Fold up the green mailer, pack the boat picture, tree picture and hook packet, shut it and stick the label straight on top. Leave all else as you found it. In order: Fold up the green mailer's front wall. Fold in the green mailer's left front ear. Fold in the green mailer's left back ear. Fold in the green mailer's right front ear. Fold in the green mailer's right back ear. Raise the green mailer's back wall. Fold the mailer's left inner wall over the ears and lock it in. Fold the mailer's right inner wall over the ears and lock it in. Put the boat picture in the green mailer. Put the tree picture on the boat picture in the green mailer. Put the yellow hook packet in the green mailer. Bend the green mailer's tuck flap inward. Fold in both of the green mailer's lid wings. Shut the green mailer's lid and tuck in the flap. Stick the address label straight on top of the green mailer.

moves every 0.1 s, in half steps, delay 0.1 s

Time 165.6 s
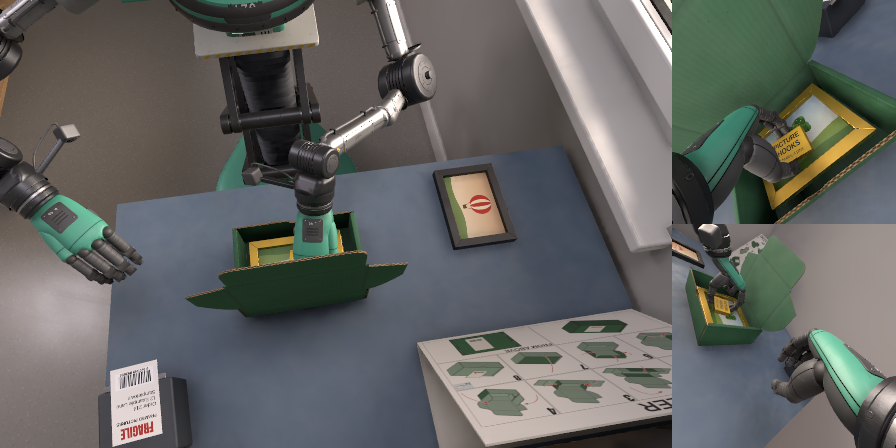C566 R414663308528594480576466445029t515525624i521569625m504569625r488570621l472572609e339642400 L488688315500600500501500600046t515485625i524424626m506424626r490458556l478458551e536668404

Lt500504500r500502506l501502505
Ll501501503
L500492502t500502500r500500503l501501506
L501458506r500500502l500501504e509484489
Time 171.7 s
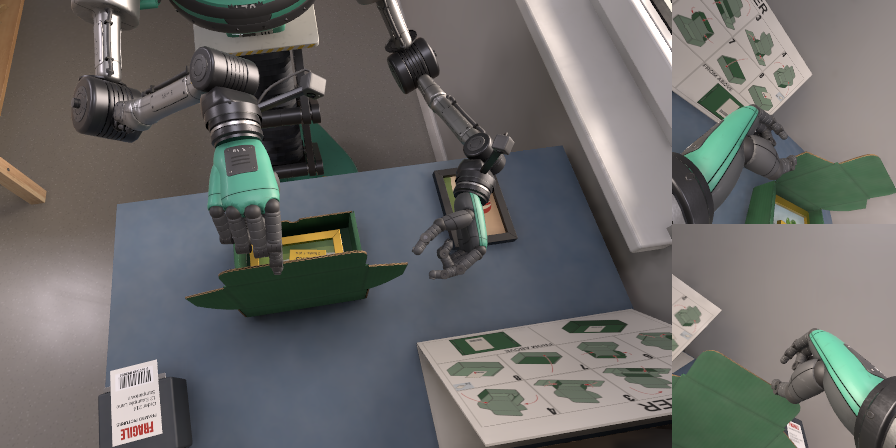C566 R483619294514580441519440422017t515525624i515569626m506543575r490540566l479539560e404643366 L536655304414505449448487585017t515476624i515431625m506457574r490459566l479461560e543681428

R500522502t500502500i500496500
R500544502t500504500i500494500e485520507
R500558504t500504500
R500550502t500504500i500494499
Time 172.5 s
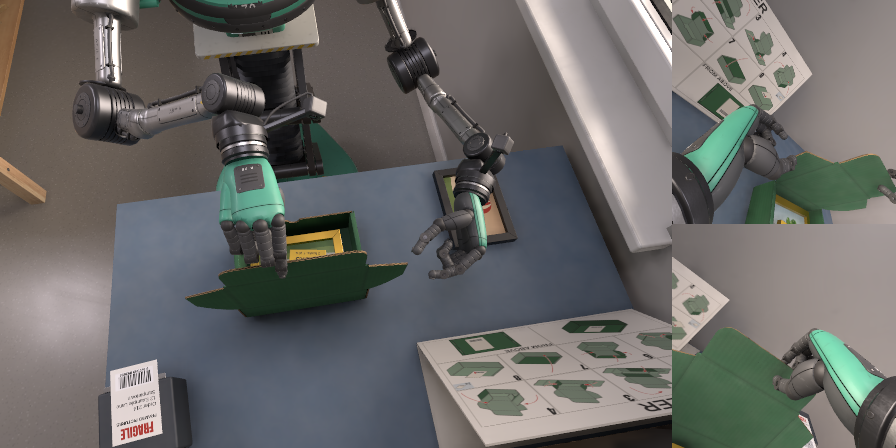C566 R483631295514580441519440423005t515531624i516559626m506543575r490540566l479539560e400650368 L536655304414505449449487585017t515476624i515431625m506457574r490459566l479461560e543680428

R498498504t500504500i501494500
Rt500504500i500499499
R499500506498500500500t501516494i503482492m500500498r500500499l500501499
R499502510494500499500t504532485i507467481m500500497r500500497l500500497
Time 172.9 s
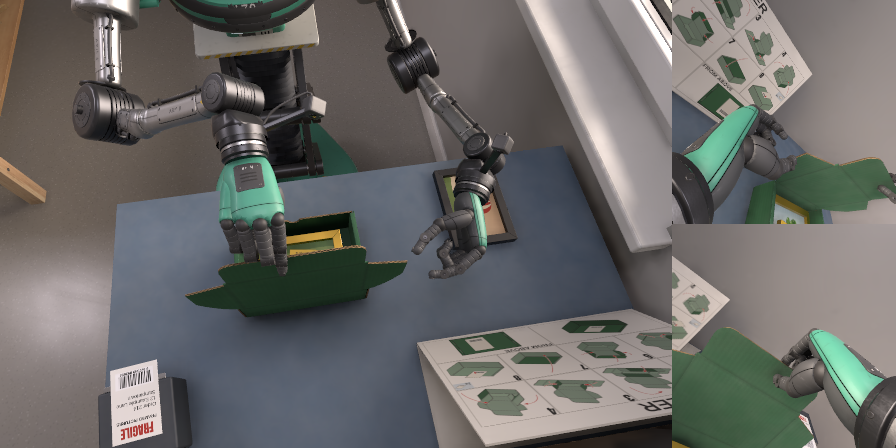C566 R482631296514580441519440423002t515533625i516556627m506543575r490540566l479539560e400650368 L536655304414505449449487585017t515476624i515431625m506457574r490459566l479461560e543680428

R496504524482500496500t506543474i509460472m500500497
R492506537469500493500i508463474m500500497r500500497l501500497
R494508540463500490500m500500497r500500497l501501497
R495510532461500490500t506540476i509463474m500500497e464536522
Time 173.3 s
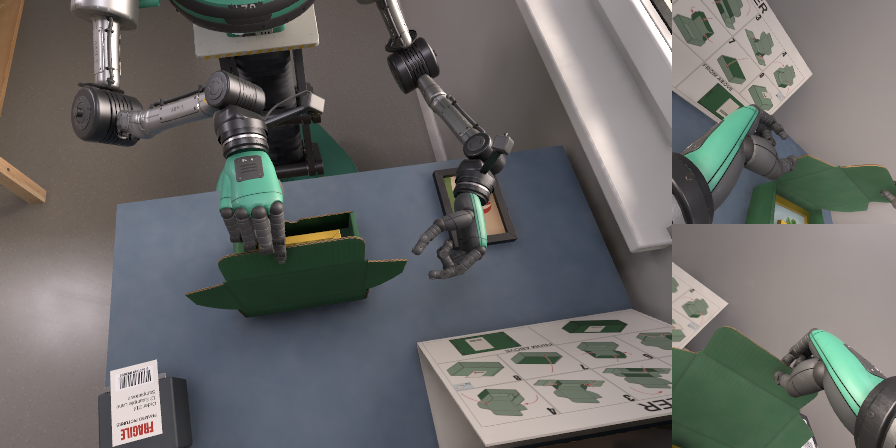C566 R482632299516573433517431429000t515538623i517550624m506543571r490540563l479539557e397654370 L536655304414505449449487585017t515476624i515431625m506457574r490459566l479461560e543680428

R498512524461500490500t506539476m500500497r500500497l500500498
R496516522461500492500m500500497r500500497l500500498
R496520520461500492500
R496526520461500492500m500500497r499501497l500501498
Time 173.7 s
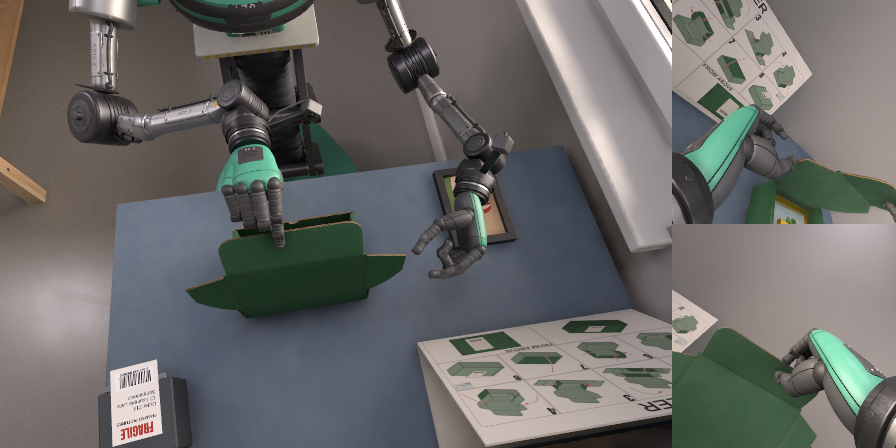C566 R481633304519552417512415449000t515538623i517551624m506544567r491540560l479540554e390661375 L536655304414505449449487585017t515476624i515431625m506457574r490459566l479461560e543680428

R496532518461500490500
R496538518461500492500
R499546514461500492500i509462473m500501498r500501499l500501499e488522521
R499552510463500492500
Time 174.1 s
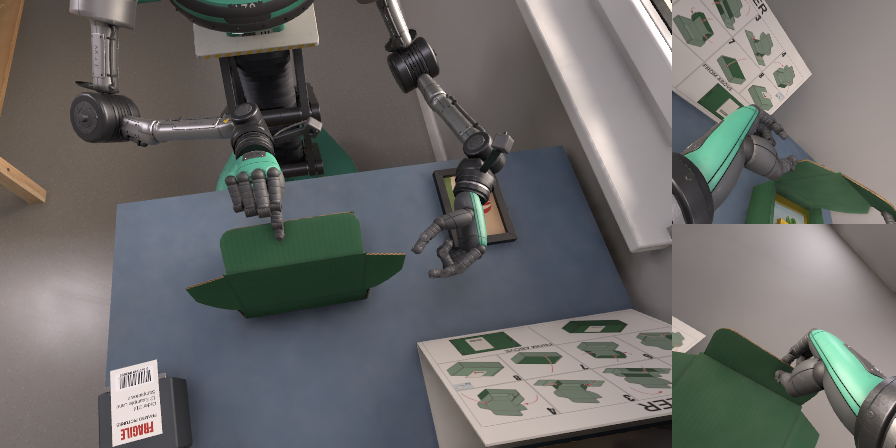C566 R480637309522527406506404473000t515540622i517551624m506544565r490541557l479541552e387668381 L536655304414505449449487585017t515476624i515431625m506457574r490459566l479461560e543680428

R500560502467498493500t506535479i509460472r500502499
R503564494474498495500
R503556490486500499500t506533480i510459470
R503540488t504526487i507467480
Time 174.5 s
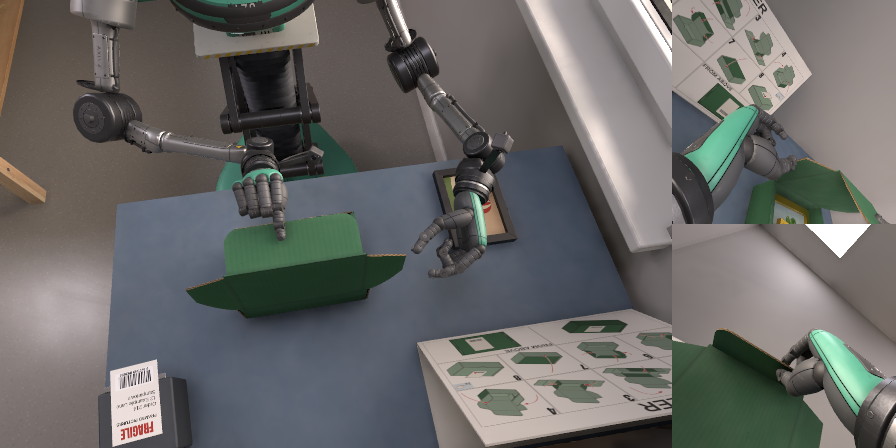C566 R480645310523503403501400497000t515542622i517553625m506545563r490543556l478541551e386671383 L536655304414505449449487585017t515476624i515431625m506457574r490459566l479461560e543680428

R502506496512500503500t501511496i502488495
R500476502523500506500t500502499i500502501
R500462502531500507500t500502499i499503501
R500462496531500507500t501501498i500503500
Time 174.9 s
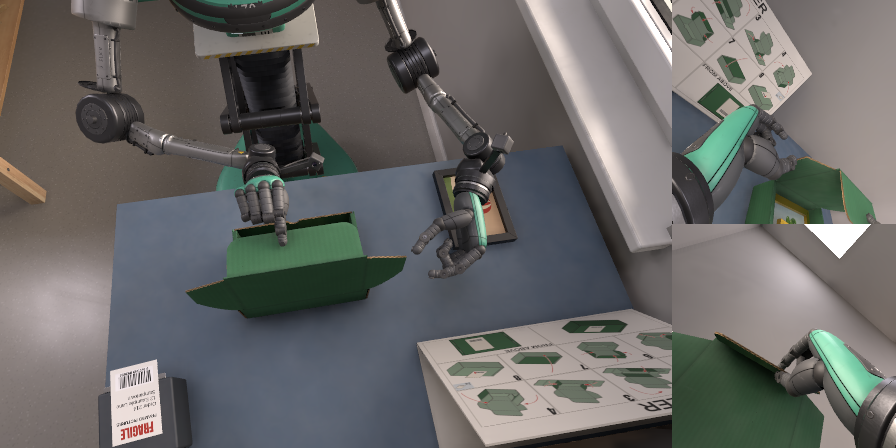C566 R480646310523507403502400493000t515539623i517552625m506545563r490543556l478541551e386671384 L536655304414505449449487585017t515476624i515431625m506457574r490459566l479461560e543680428

R501464492529500507500t500499499i500501499e503486488
R501464492527500507500t500498499i500501499e506482484
R500464502525500507500t500491501i499508499m500499503r500498503l500499502e508484485
R498462516521500506500t500487502i499515499m500500504r500499504l500498505e507488489
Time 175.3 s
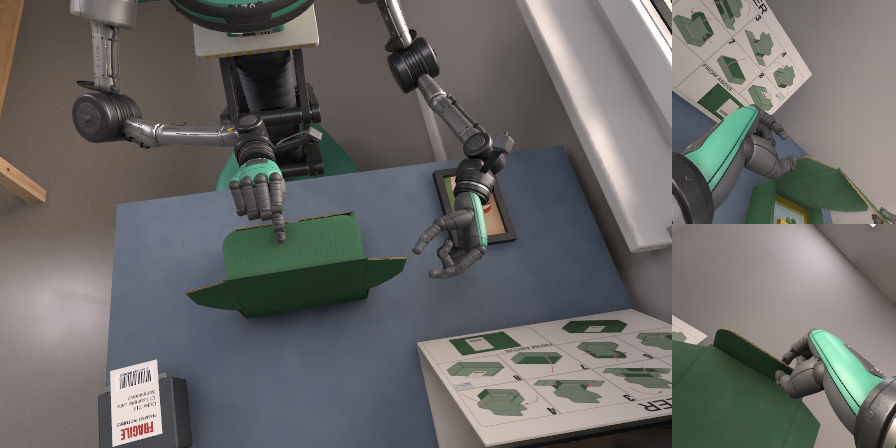C566 R480640309522528407506404473000t515539621i516557625m506545563r490543556l478541551e386669382 L536655304414505449449487585017t515476624i515431625m506457574r490459566l479461560e543680428

R495458534518500504500t500488502i499511500m500498506r500497504l500499504e505490490
R490458543516500502500t500493502i499505501m500499507r500499505e501492494
R476478534519494494500t500497501i500500501m500500505r500499505l501499503e482498502
R464496514524486484500t500498501m500501504
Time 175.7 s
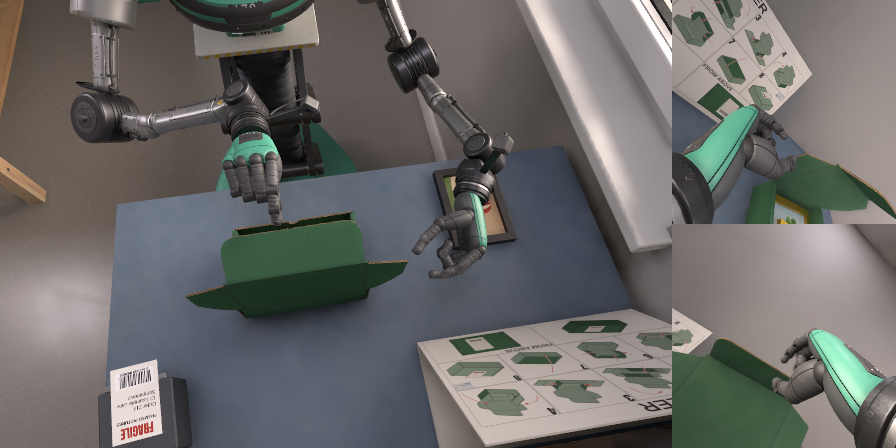C566 R479633314521541411509409460015t515526624i515570625m506543570r490540561l478540555e387667380 L536655304414505449449487585017t515476624i515431625m506457574r490459566l479461560e543680428

R456508502526482479500m500500502l501499503
R456508502529480477500m500500502r500500502
R456510502528482479500
R458510502528482479500l500500501
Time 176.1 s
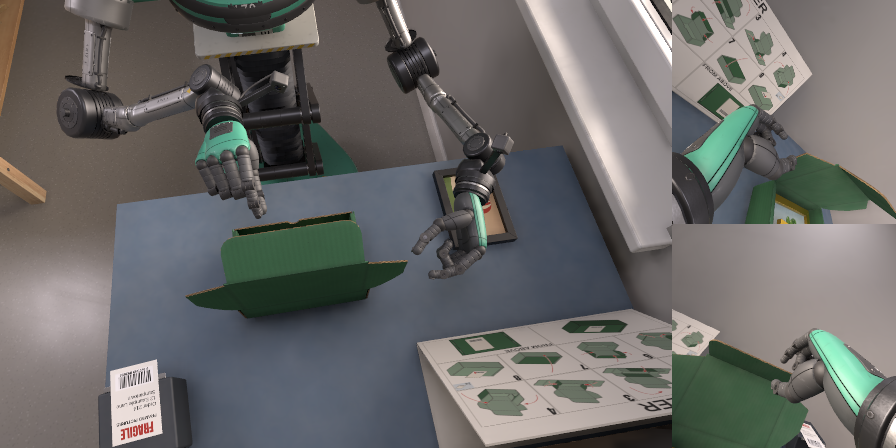C566 R472634317537552423503416446017t515524625i515569625m506543573r490540565l479539559e378668384 L536655304414505449449487585017t515476624i515431625m506457574r490459566l479461560e543680428

R456510498526484479500
R456512496529484477500e439484524
R454512493529486477500e441480522
R455512491529488477500
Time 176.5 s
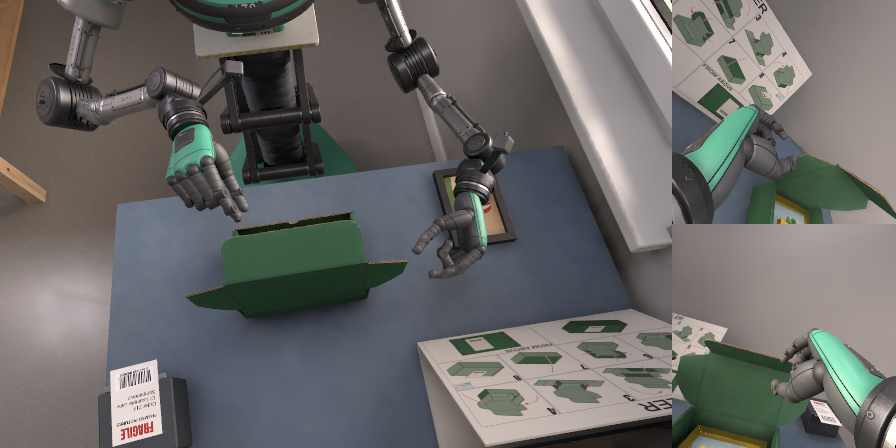C566 R464636317553558439499428431017t515524625i515569625m506543574r490540566l479539559e366666388 L536655304414505449449487585017t515476624i515431625m506457574r490459566l479461560e543680428

R457516490530490477500
R457516486530492477500
R456518481532496479500
R454518479532498479500
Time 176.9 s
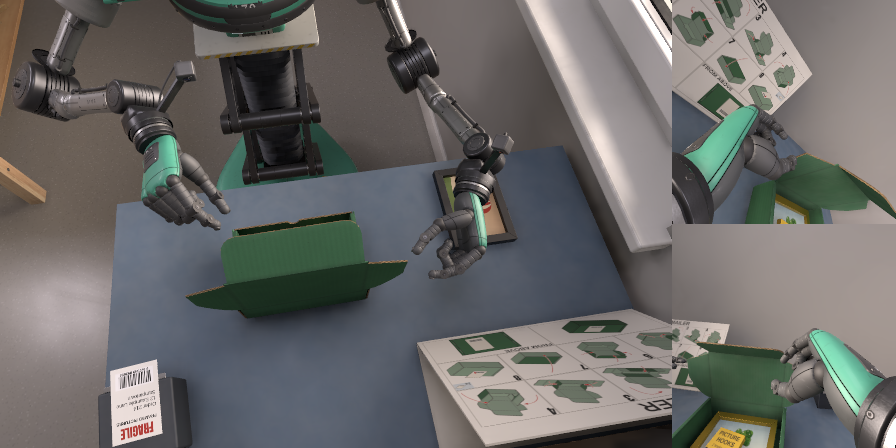C566 R456639316567559455494444417017t515524625i515569625m506543574r490540566l479539559e356662393 L536655304414505449449487585017t515476624i515431625m506457574r490459566l479461560e543680428

R456518479532498477500
R456520477532498477500
R456520477532498479500
R456520477534498479500e471470511
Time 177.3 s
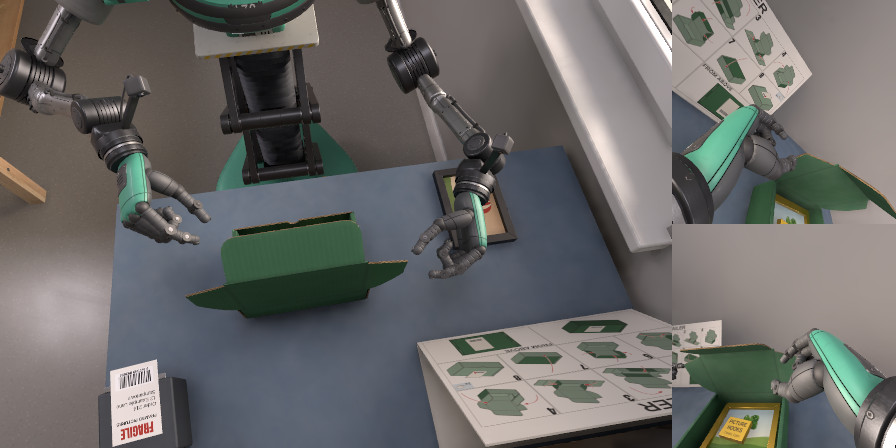C566 R447643312577556470488466407017t515524625i515569625m506543574r490540566l479539559e350659397 L536655304414505449449487585017t515476624i515431625m506457574r490459566l479461560e543680428

R456520475532498477500
R458520474530500477500
R465520472527502475500
R471520471523502474500
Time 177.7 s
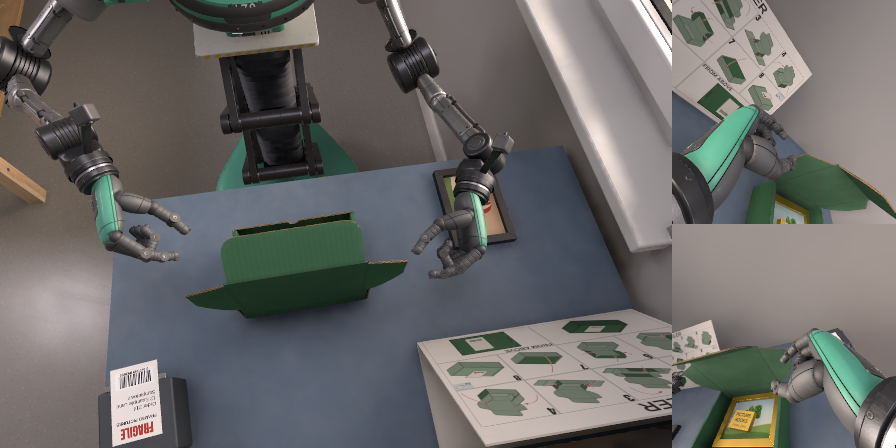C566 R440646308584550481486486402017t515524625i515569625m506543574r490540566l479539559e345654399 L536655304414505449449487585017t515476624i515431625m506457574r490459566l479461560e543680428

R477522466519504472500
R486522460515504469500
R497522453507508467500
R505524450504510464500
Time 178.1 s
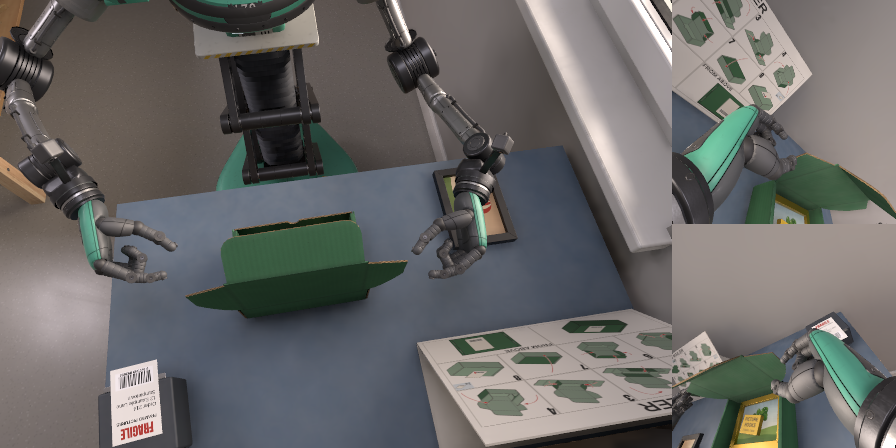C566 R435650301593533487484506402017t515524625i515569625m506543574r490540566l479539559e346656399 L536655304414505449449487585017t515476624i515431625m506457574r490459566l479461560e543680428

R511524449500512462500 L500500500
R513524451500512464500
R509514467498510478500
hold
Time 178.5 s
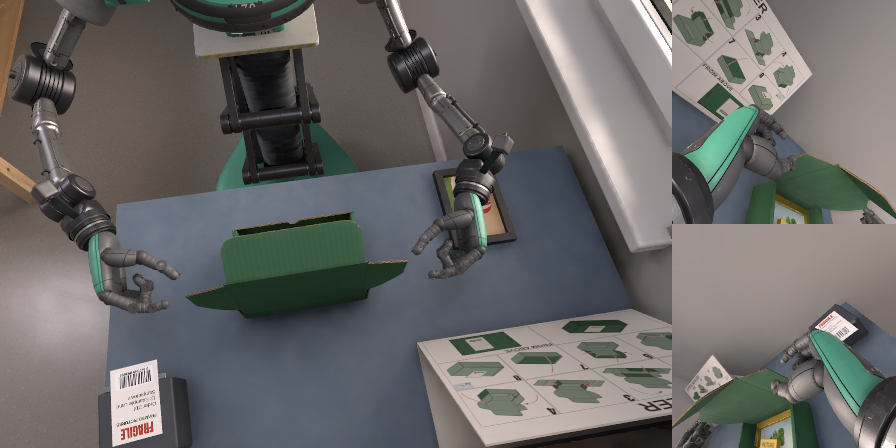C566 R437654290598509480479512403017t515524625i515569625m506543574r490540566l479539559e355664397 L536655304414505449448487585017t515476624i515431625m506457574r490459566l479461560e543680428

R498498500500502498500
hold
R500500500500500500500
hold
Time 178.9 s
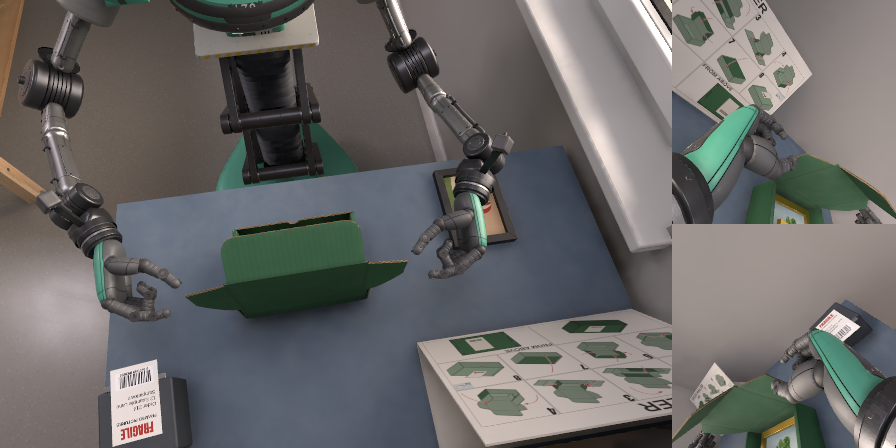C566 R437655289597505478478513403017t515524625i515569625m506543574r490540566l479539559e356666397 L536655304414505449449487585017t515476624i515431625m506457574r490459566l479461560e543680428

hold
R516500504t500506500i499496500 L484500498t500495500i500504500
R532500505 L466498497
R544502506t500506500i500495500 L454498493500498500500
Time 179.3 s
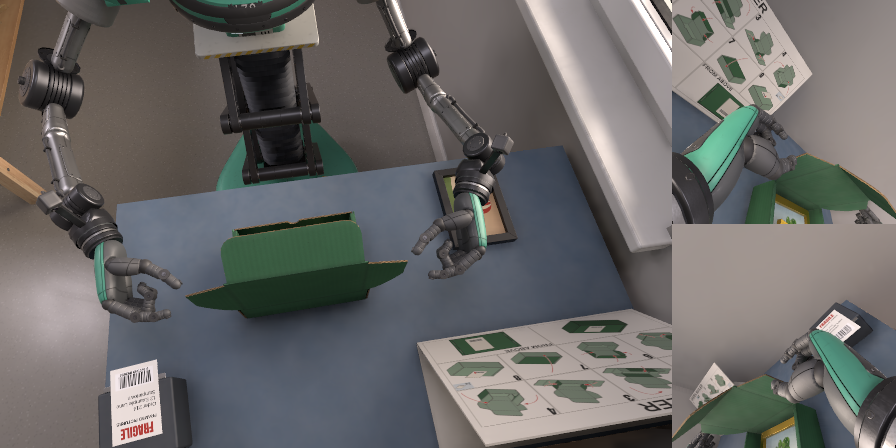C566 R438655289597505478478513403016t515525625i515569625m506543574r490540566l479539559e357666397 L535655304414505449448487585016t515475624i516432625m506457574r490459566l479461560e542680428

R542502504t500505500i501495500 L458498494t500496500i500504500
R536502506t500505500i501495500 L462500494i500504500
R526502505t500505500i500495500 L468498497t500497500i500504500
R514502503t500505500i500495500 L480498498t500497500i500504500
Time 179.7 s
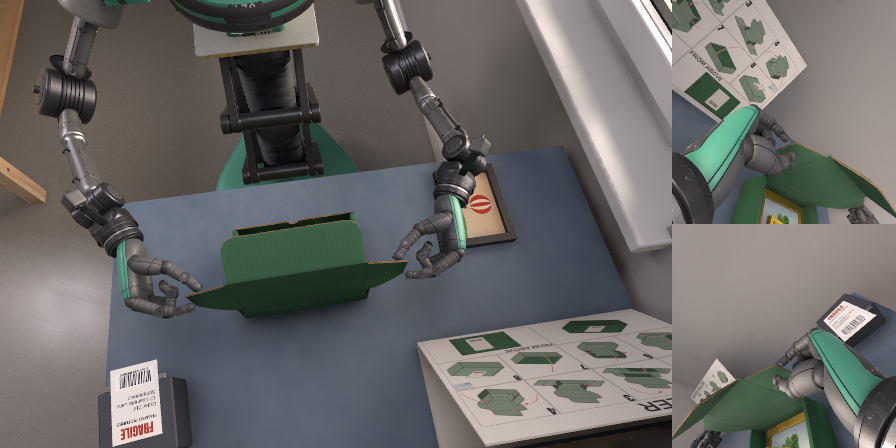C566 R446656290597505478478513403006t515532625i516562625m506543574r490540566l479539559e363670395 L527655303415505448448487584007t515469624i516437625m506457574r490459566l479461560e539682427

R506500503500498500500t500505500i500495500 L492500501t500496500i500504500
R500500504t500505500i501495500 L500500504i500505500
Rt500505500i500497500 Lt500496500i501505500
R500500504t500502499i500497499 L500498504t500496500i501505500
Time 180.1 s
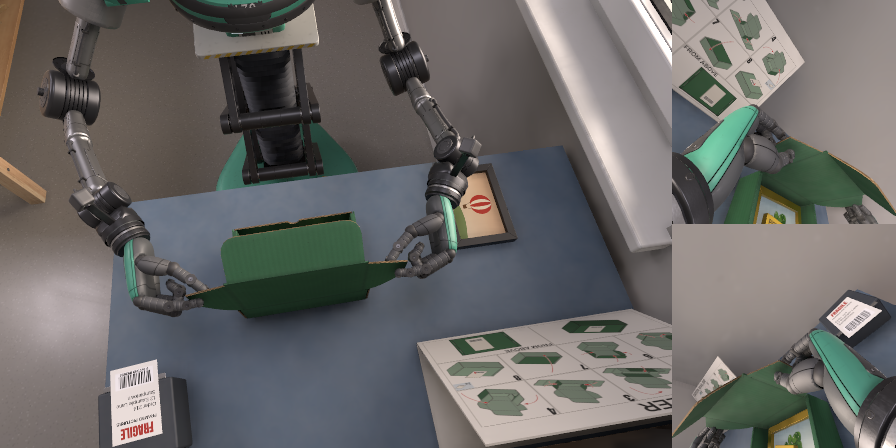C566 R448656290598505479479513403000t515538625i516557626m506543574r490540566l479539559e364670395 L524655303415505448448487584001t515465624i516442625m506457574r490459566l479461560e538683427

R501500508500502500500t501508496i502490496m500500499r500500498l500501499 L499500506502498500500i501505500
R501502526500514502500t502516493i503482492m500500497r500500497l501500497 L496502522502488498500t499496500i500505500e499512528
R502504542500526504500t503521490i504479490r500500497l501500497 L490504537502476496500t500497499i500504499
R503504551501536506500t503520491m500500497r500500497l501501497e571580572 L483506545503466494500t501488496i502512495m500500498r500500498l500500498
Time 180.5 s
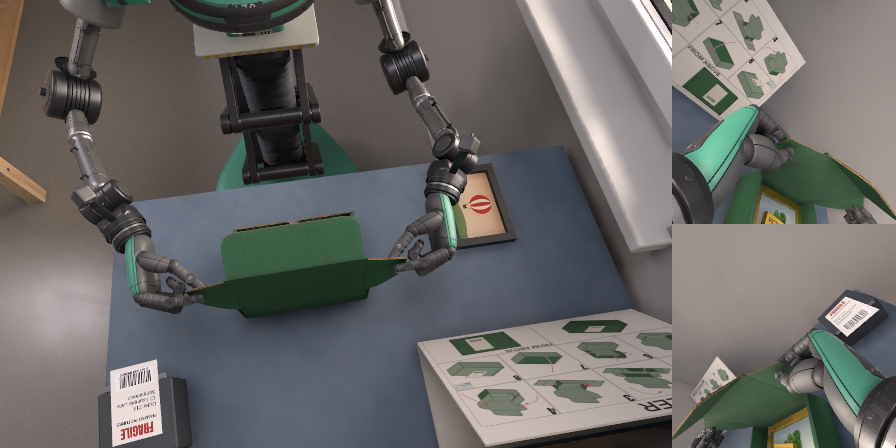C566 R448656292597506476476513404000t515541623i516554625m506543573r490540565l479539558e365673398 L524655304416506445445487583000t515463625i516446626m506457574r490459566l479461560e538683430

R507504547501540506500m500500497r500500497l501500497 L480506542505462494500t502480492i504519491m500500497r500500497
R514504540501542506500t503518492m500500497r500500497l500500498 L474506536505460494500t502478490i504522489m500500497l501500497e414534535
R520506536503542506500m500500497r500500497l500500498e609548559 L469508529507460493500m500500497r500500497e417526530
R529504535503542506500e590530543 L463506524507460493500t503481492m500500497r500500497l501499497e417518522
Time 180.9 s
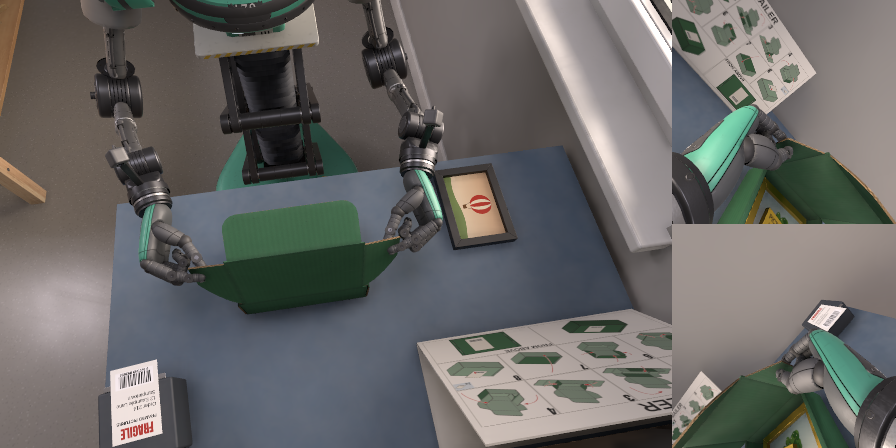C566 R447657299589510455454512412000t515543623i517555625m506544570r490540561l479539555e381688412 L522656311430509429429487569000t515460624i516447625m506457572r490459564l479461558e526691439

R537504534503540506500t503517493m500500497r500501497l500501498e574518528 L458506520507460495500m500500497r500500497e416514516
R541504528501540506500e569510515 L454506515505460494500m500500497r500500497l500500498e417508508
R544502523501538508500m500500497l500501498e566504503 L453506509507460493500m500500497r500500497l500500498e426502498
R545502517501536508500e558496488 L456504502507464493500e441498490
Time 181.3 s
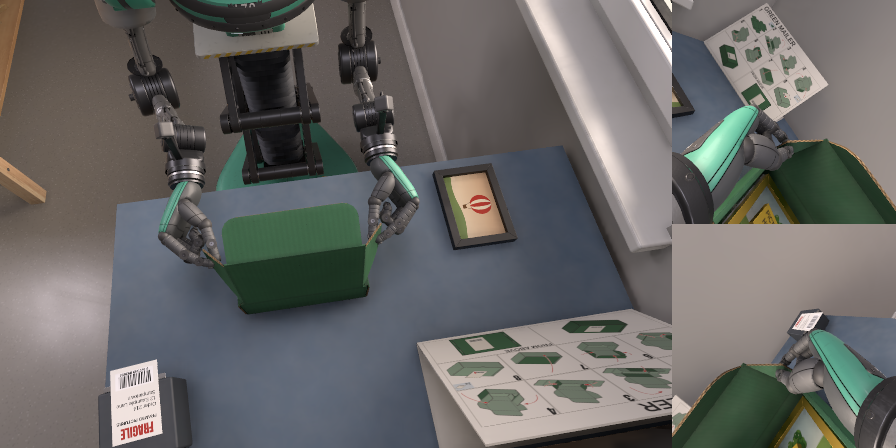C566 R451658305572515432431511429000t515543623i517554625m507544566r490540558l479540553e396692418 L516657316453514413412489546000t516459623i517447625m506457568r490460561l479460555e511693442

R541500510503530506500t502519492m500501498r499501499l500501499e545492476 L460504496507468495500m500500497r500499497l500499498e458494482
R536502506502524504500e535490473 L465504492504474496500e476494479
R529504507502518504500e528492481 L468506495504480496500t500479491i503521490m500499498l500499498e492496481
R519508510502510502500t502521491i503481492r500502499e515498493 L476510502502490498500r499499499e507500493
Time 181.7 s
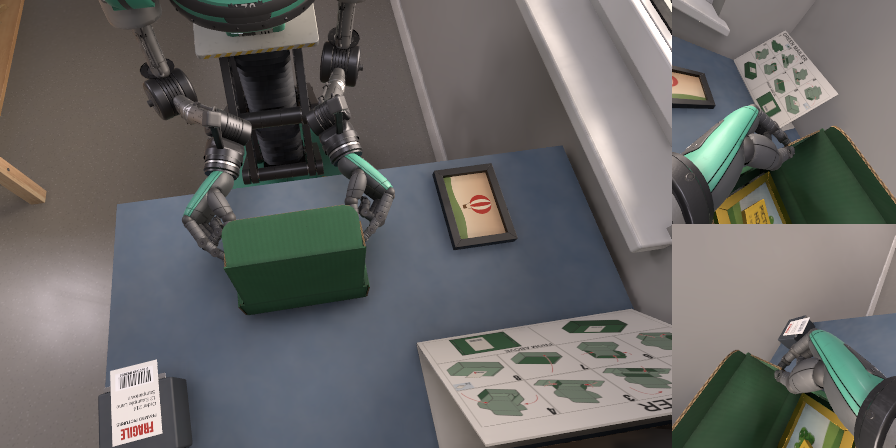C566 R458658308552519416414507449000t516541624i517554624m507545563r490541557l478541551e405691415 L509657316478518404402492520000t518461624i517448625m506457564r491459557l479459552e502693440

R511512513500502500500e499502506 L483514508e519504506
R506522521498496500500e482508520 L486524517498504500500e540506524
R501530526496492500500 L488532523496508500500e555506536
R501538528496488498500 L489540525496512500500e562506543
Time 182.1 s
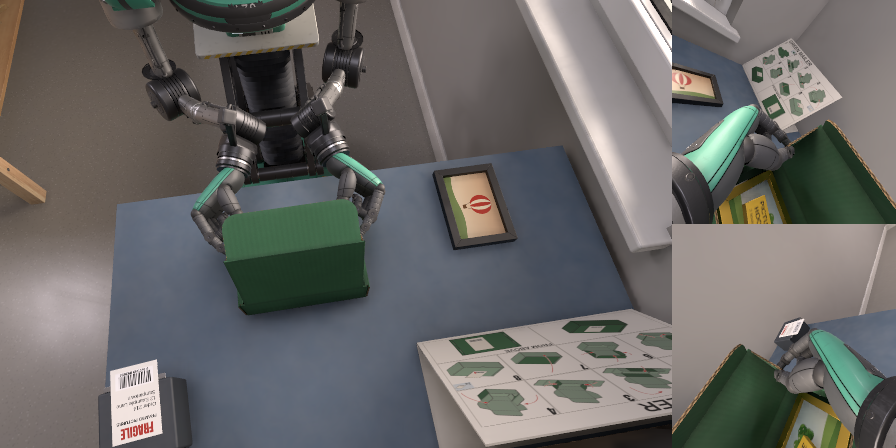C566 R459660311547518414412506453000t517541624i518555625m507545563r490543556l478541551e406691416 L507659318484518403401493515000t517461624i517447625m506456563r490458556l478459551e505693441

R500540524498486498500 L492542523498514502500e550504543
R500544522500486498500t501520491i502479490 L492546521502514502500e538502544
R500544518502486498500 L494546519504514502500
R499544514504484498500 L496546516504516502500
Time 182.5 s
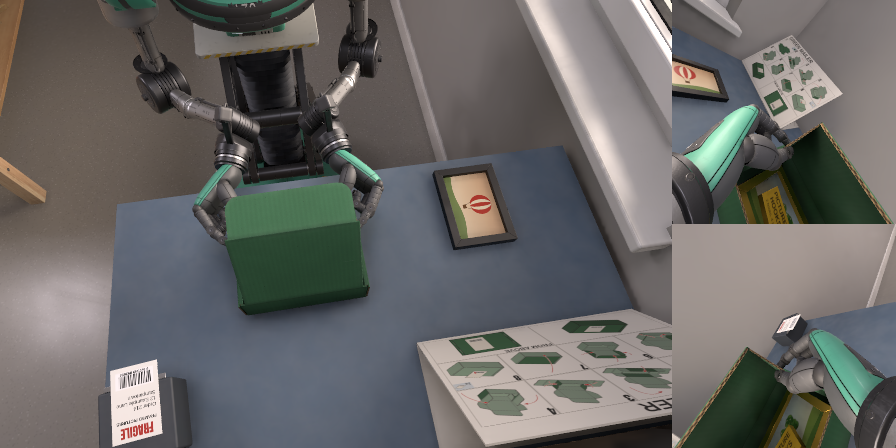C566 R457665316552515416414506449000t516541624i519555625m507545563r490543556l478541551e398693423 L507664324479515403402494520000t516460624i517446626m506456563r490458556l478459551e515694449

R495542510504482498500 L501544510502520504500
R491540505504478498500 L505540507502522504500
R490536501504478496500t506521492i504480491 L510534505502522504500
R494524497504484498500 L506524501504516502500t506479491m500499499r500499499l500499500
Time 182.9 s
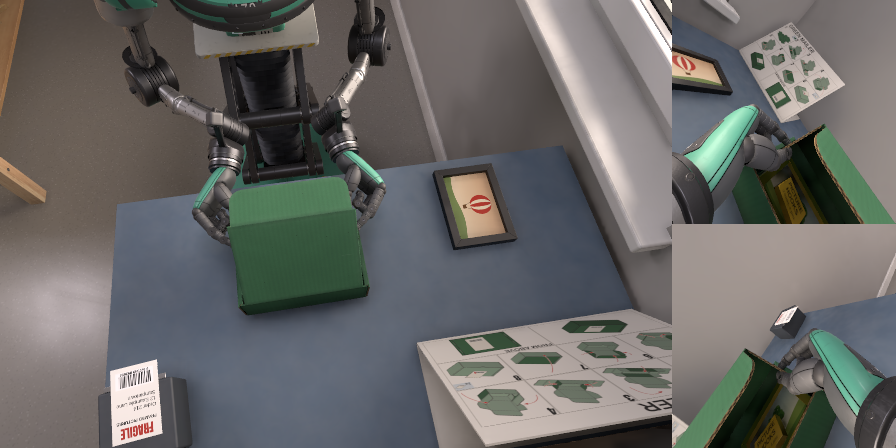C566 R456672319559514420419507442000t513540623i516555625m507545563r490543556l478541551e390693427 L507672327470514406405493529000t513460624i517446626m506456563r490458556l478459551e521693457

hold
R498510496
hold
L500508498
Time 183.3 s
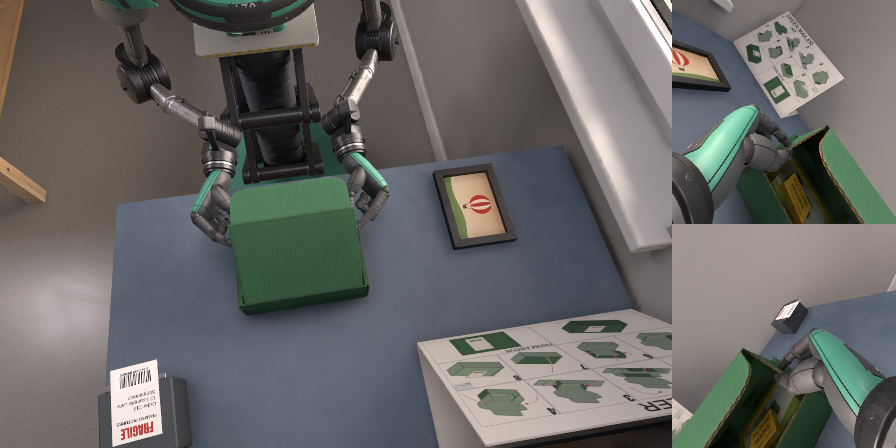C566 R455675320565514425424508436000t515538624i516554625m507545563r490543556l478541551e386693428 L508674328463514408407492536000t514462624i518448625m506455563r490457556l478458551e524692459

R500500498500500500500
Rt505523490i503482492 Lt506477491i503520491
hold
hold
Rt503521491i499480490
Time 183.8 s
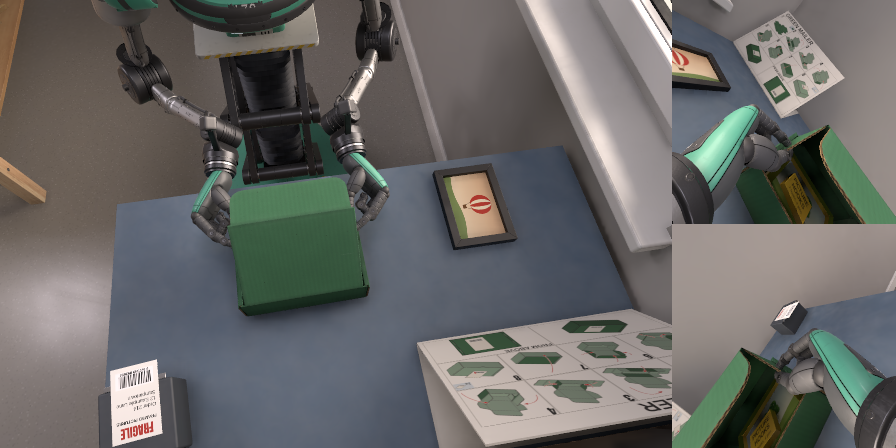C566 R455675320564514424423508437000t517540624i521554625m507545563r490543556l478541551e387693429 L508674328463514408407492536000t514463624i517448625m506455563r490457556l478458551e525692459

hold
R500500500500500500500
hold
Rt506522491i502481491
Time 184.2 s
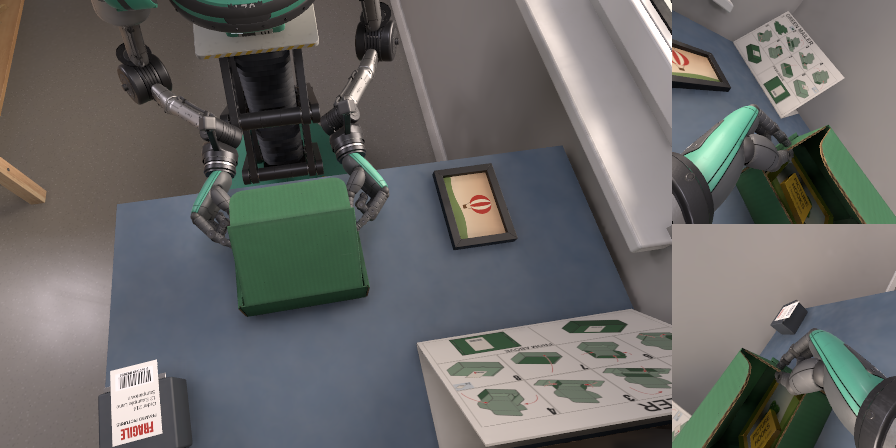C566 R455675320564514424423508437000t515540624i518554625m507545563r490543556l478541551e387693429 L508674328463514408407492536000t514463624i517448625m506455563r490457556l478458551e524692459

Lt507475490i503519491
Rt504513495i501488495
Rt500502499i499497499
Rt499499500i499500500
Rt499499500i499501500
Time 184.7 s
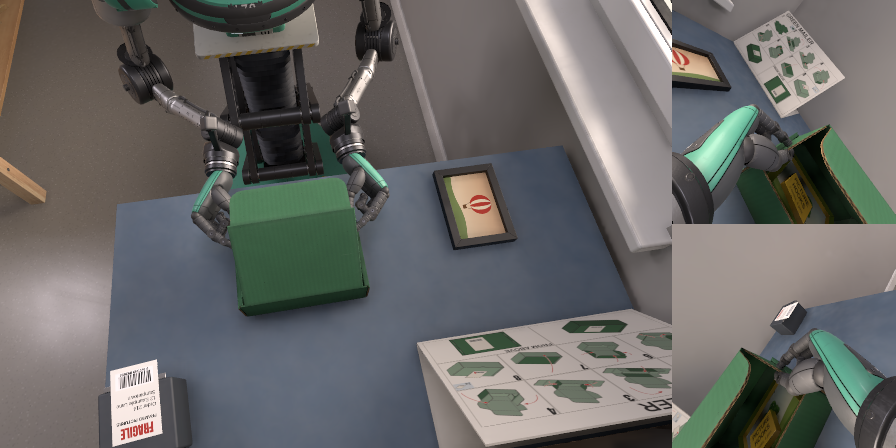C566 R455675320563514424423508437000t515538624i518555625m507545563r490543556l478541551e387693429 L508675328463514408407491536000t515463624i519448625m506455563r490457556l478458551e524692459

Rt500499500i499502500
Rt500499500i499503500
Rt500495500i499507500m500500502r500498502l500499501
Rt500493500i498507500m500497504r500499504l500499503
Rm500499507r500497504l501497504 Lt507475490
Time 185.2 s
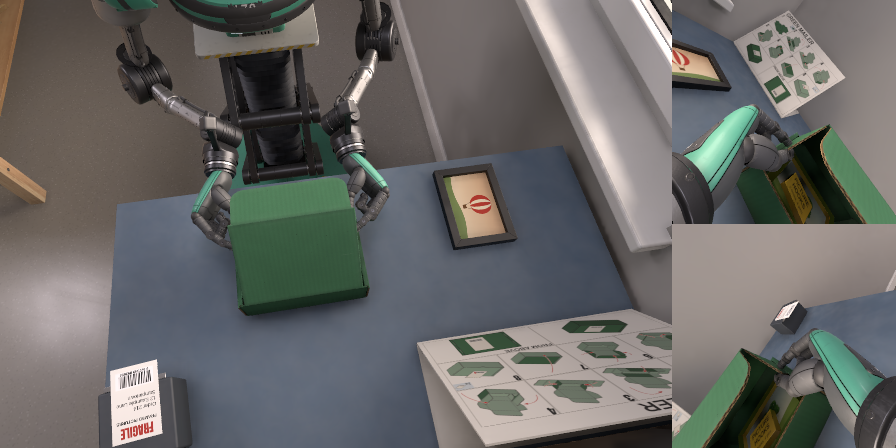C566 R455675320564514424423508437002t514535624i517559625m507545564r490543556l478541551e387693429 L508675328463514408407491536000t515463624i519448625m506455563r490457556l478458551e524692459

Rt501497500i499502500m500500504r500499506l501499505
Rm500500503r500500504
Rm500500502r500500504l500500503
Li502520490
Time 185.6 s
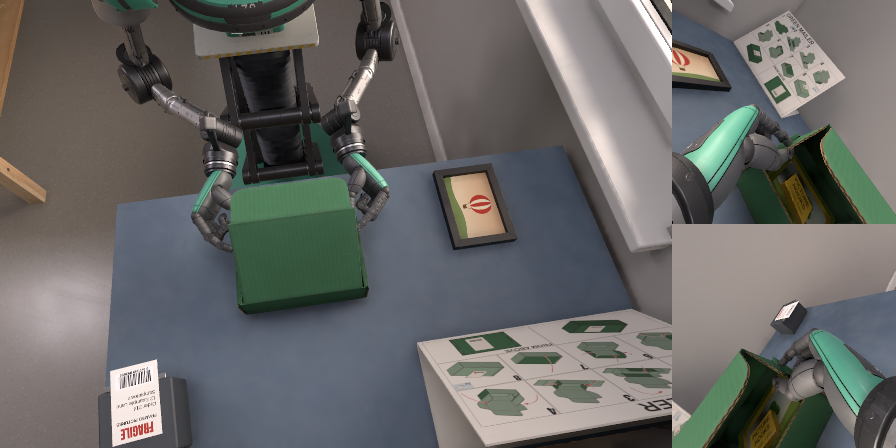C566 R455675320564514424423508437009t515530624i515564625m507543569r490540563l479539557e387693429 L508675328463514408407491536000t517461624i519448625m506455563r490457556l478458551e525692459

R498502498502496500500m500500502r500500502l500500502
R498502498504494500500m500500502
R498496498m500500502r500500501 Li504518492
R500492502m499500502 L498506500502504502500
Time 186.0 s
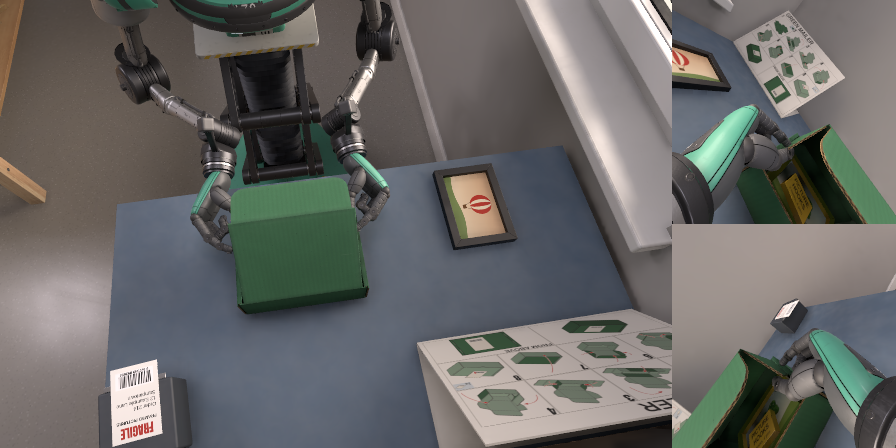C566 R455675319565515425424508436009t515529624i515564625m507543572r490540565l478539559e385693428 L508675328463514408407492536000t516462624i517448625m506455563r490457556l478458551e525692459

R499490512m499501502
R493490525
R486492543
R479494546500496502500t500495500i500505500
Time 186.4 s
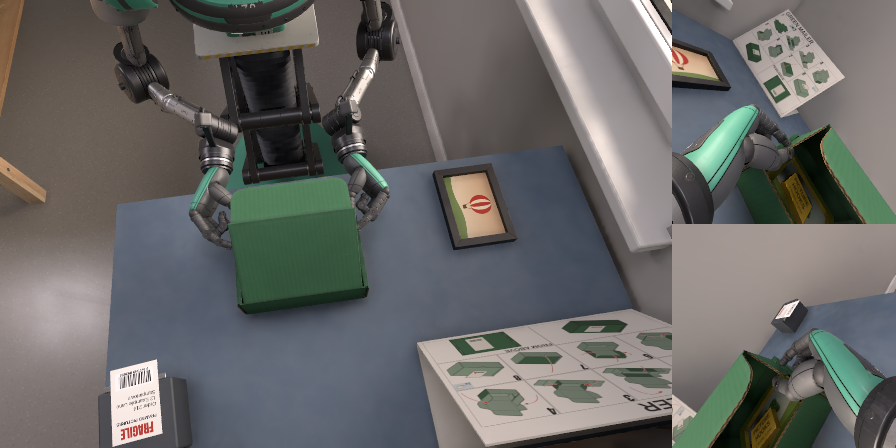C566 R455674321566515426425509435009t515529624i516564625m506543574r490540566l478539559e384692430 L508675328462514408407491537000t516461624i516448625m506455563r490457556l478458551e525692459

R479494532501486510500t500489500i500511500e443484510
R479490512504478519500t500485500i500515500e426476480
R478486498506474525500t500483500i499517500e420468460
R481484494505472527500t500482500i500517500e420460454
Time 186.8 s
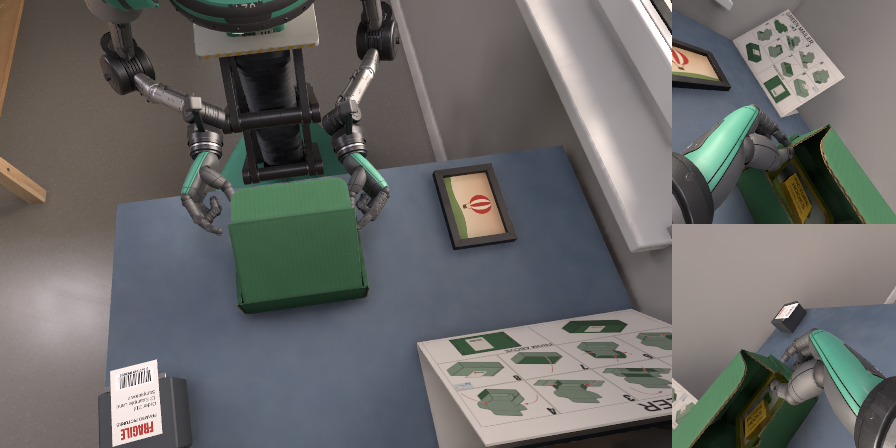C566 R450673329570520432430505429024t515520624i516574625m506544575r490540566l478539559e374690432 L508675328462514408407491537000t516461624i516448625m506455563r490457556l478458551e525692459

R483484492505470527500t500487500i500513500e419450448
R483484492505470527500i500507500e421442446
R483486492505470529500t500497500e423434446
R485484490505470529500
